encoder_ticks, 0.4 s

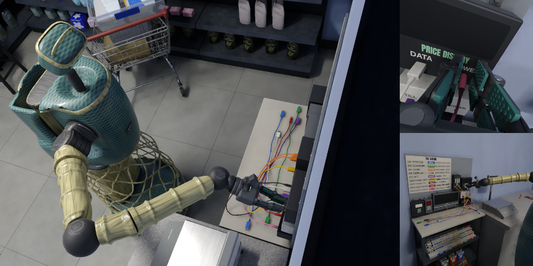R joints 119 44 60 104 32 51 91, 960 -214 296, 95 0 -32, 0 -100 0, 20. Torso joints 652. Base. Camera 1036 -681 1503, -31 46 -83, 92 35 -15
3400,2552,2735,3228,2414,2624,3081,20,652,0,0,2048

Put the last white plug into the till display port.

3422,2589,2734,3297,2410,2623,3074,26,652,0,0,2048
